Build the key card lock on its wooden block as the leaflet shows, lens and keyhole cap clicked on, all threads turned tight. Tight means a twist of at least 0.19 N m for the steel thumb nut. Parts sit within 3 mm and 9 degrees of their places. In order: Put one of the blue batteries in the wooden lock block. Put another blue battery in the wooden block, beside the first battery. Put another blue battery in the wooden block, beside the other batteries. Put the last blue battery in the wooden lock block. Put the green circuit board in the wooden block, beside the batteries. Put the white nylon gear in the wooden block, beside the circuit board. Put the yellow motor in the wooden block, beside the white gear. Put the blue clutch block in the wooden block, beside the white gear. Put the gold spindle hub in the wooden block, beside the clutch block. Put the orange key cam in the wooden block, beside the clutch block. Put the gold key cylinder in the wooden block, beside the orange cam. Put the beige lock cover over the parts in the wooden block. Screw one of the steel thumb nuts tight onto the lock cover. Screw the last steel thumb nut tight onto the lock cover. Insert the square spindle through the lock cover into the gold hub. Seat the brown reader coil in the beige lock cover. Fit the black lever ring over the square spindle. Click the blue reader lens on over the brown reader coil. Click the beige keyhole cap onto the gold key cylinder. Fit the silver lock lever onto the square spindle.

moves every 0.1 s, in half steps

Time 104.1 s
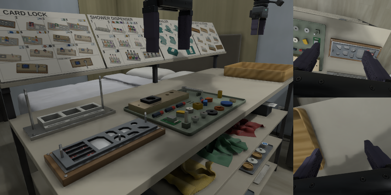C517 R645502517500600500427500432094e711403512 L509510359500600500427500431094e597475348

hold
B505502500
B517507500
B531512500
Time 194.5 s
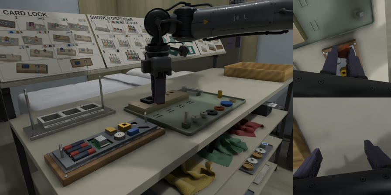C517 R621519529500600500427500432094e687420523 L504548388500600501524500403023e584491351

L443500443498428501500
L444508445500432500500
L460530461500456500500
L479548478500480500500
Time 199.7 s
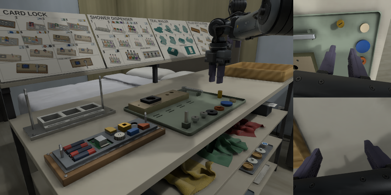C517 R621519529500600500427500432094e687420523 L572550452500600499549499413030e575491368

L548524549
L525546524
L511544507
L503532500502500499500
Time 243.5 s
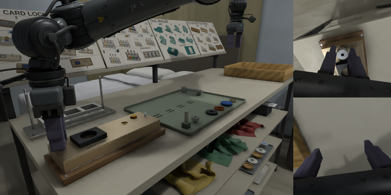C517 R621519529500600500427500432094e687420523 L448556342500600500468500595025e527474363

hold
hold
hold
L499500498500546500500
L499500498500592500500
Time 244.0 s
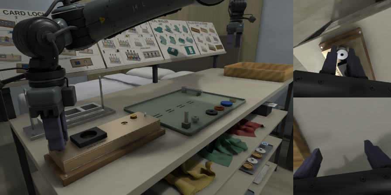C517 R621519529500600500427500432094e687420523 L448556342500600500492500600024e528475362

L500500497500606500500
L500500497500608500500
L500498497500608500500
L500498497500608500500
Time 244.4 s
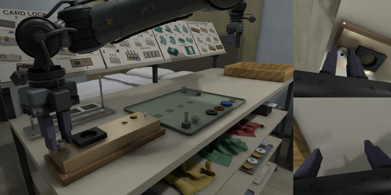C517 R621519529500600500427500432094e687420523 L448556342500600500567500574024e533478358

L499498496500608500500
L499498496500608500500e513504469
L499498496498608501500
L499498496498608501500
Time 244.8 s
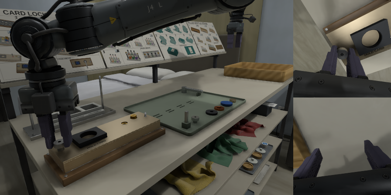C517 R621519529500600500427500432094e687420523 L448556342500600501600500501024e535479352

L499498496498608501500
L499498496498608501500
L497498497498608501500
L497498497498608501500
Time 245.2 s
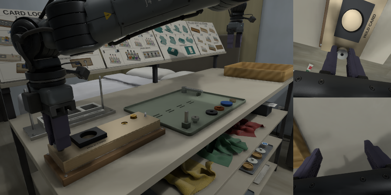C517 R621519529500600500427500432094e687420523 L448556342501600500569500427024e534478347

L497498497498608501500
L497498497498608501500e475476464
L497498497498610501500
L497498497500608500500
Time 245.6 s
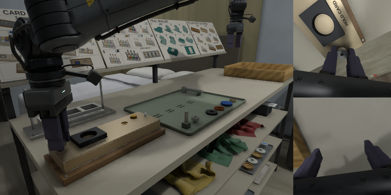C517 R621519529500600500427500432094e687420523 L448556342500600500503500400024e529473340

L497498497500608500500
L496498498498608501500
L496498498498608501500
L496498498500608500500
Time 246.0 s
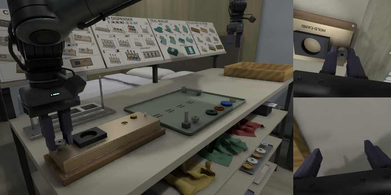C517 R621519529500600500427500432094e687420523 L448556342500600500429500429024e524467334

L497498500500608500500
L497498500500608500500
L499498498500608500500
L499498498500608500500
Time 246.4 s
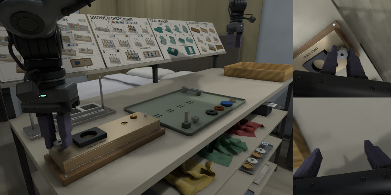C517 R621519529500600500427500432094e687420523 L448556342500600500401500514024e519461332

L499498498501608502500
L500498500501608502500
L500498500500610500500
L500498500500610500500e492488499
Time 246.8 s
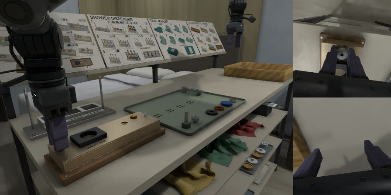C517 R621519529500600500427500432094e687420523 L448556342500600500444500583024e516457331

L500498500500608500500
L502498499500608500500
L502498499500610500500
L500498497498600501500
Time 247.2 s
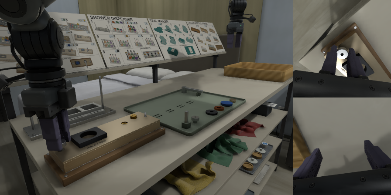C517 R621519529500600500427500432094e687420523 L448556342500600501521499598025e514454331

L500498497498562501500
L500498497499522498500
hold
hold
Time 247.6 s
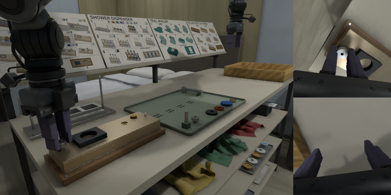C517 R621519529500600500427500432094e687420523 L448556342500600500539500592024e513453331

L499500498500514500500
L499500498500526500500
L500500497500520500500
hold
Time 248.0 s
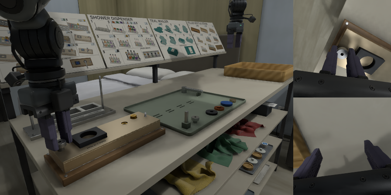C517 R621519529500600500427500432094e687420523 L448556342500600500550499587024e512453332

hold
L500500497498516501500
L500500497498528501500
L500498497500520500500
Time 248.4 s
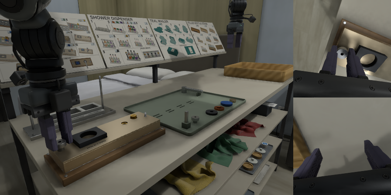C517 R621519529500600500427500432094e687420523 L448556342500600500559500580024e512452331

hold
hold
L499498498500502500510
L499498498500502500507
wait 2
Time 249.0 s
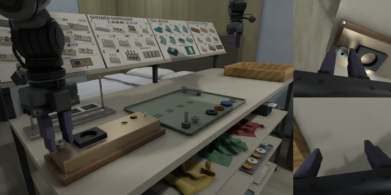C517 R621519529500600500427500432094e687420523 L448556342500600500560500580034e512452331

L500498500
L501490502
L501476502
L511458507500492500500
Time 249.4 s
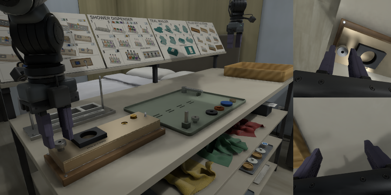C517 R621519529500600500427500432094e687420523 L448553342500600500561500579031e513451329

L526450515500482500500e522494445
L549468527500460500500e533508449
L565490537500438500507e541522458
L573502544502428499500
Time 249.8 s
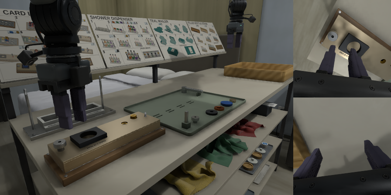C517 R621519529500600500427500432094e687420523 L456546346499600500541500591031e520453317

L570502543502426499500e531514472
L570500543500426500500e515492472
L571500542500426500500e510484474
L571502542502426499500e509490480
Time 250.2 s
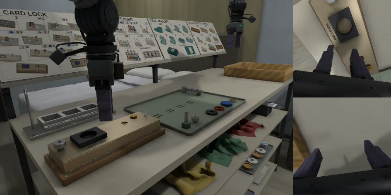C517 R621519529500600500427500432094e687420523 L473546357499600500479500598038e525453311

L573502544502426499500e508498488
L571500542502428499500e505498491
L571500542502428499500e505500496
L570500541500426500500e503502500
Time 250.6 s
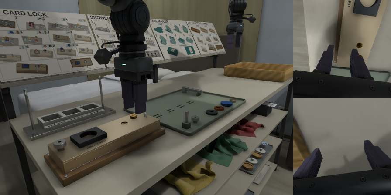C517 R621519529500600500427500432094e687420523 L490546367499600500430499572038e527452308

L570500543500426500500e504510505
L570500543502426499500e500510510
L570500543502426499500e495506512
L570500543500426500500e491506518
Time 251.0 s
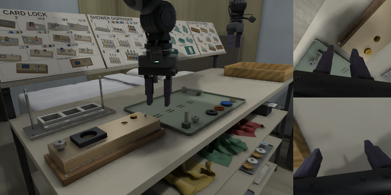C517 R621519529500600500427500432094e687420523 L505546376499600500403499523038e527454310

L571500542500428500500e489510522
L571500542502428499500e492514525
L571500542500426497500e489514530
L571500545500426497500e485514538
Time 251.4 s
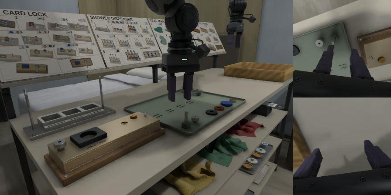C517 R621519529500600500427500432094e687420523 L521546386500600500406500467038e524456315

L568504545500430500500e485516541
L558524532500448500500e497524537
L543544524500470500500e513532525
L523554512500486500500
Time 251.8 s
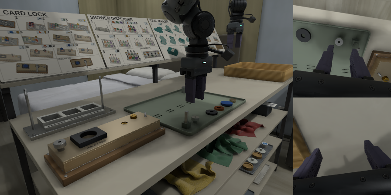C517 R621519529500600500427500432094e687420523 L534552394499600500426499433038e524462323

L507556505
L499544498
L500528500
L500516500
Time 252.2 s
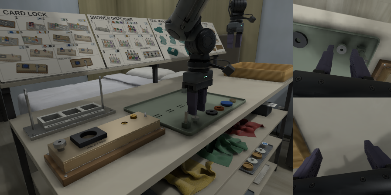C517 R621519529500600500427500432094e687420523 L535561394500600499427499432038e527465324

hold
hold
hold
L498508501502500499500
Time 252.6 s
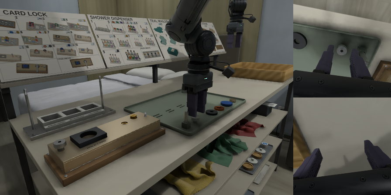C517 R621519529500600500427500432094e687420523 L535562394500600500427500432038e527465324

L497518503
L497522503
L498520501500498500478
L500512500
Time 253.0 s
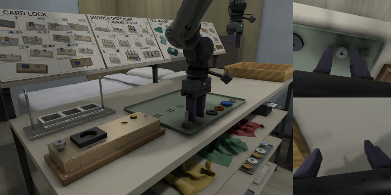C517 R621519529500600500427500432094e687420523 L534567394500600500427500431038e528467325

L500504500
hold
hold
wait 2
Le519512492
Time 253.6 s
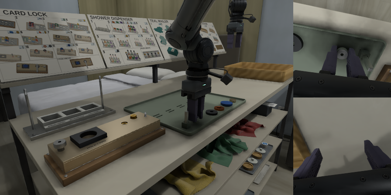C517 R621519529500600500427500432094e687420523 L534567395500600500427500431024e528467325

Le543526486
L503500500e554532487
Le558532488
Le562532493
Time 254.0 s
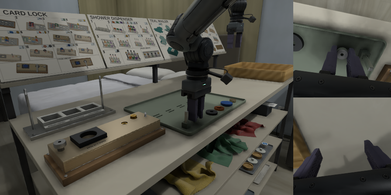C517 R621519529500600500427500432094e687420523 L535567395500600500427501431024e539473322

Le564530496
Le567530499
Le569530502
Le570528507
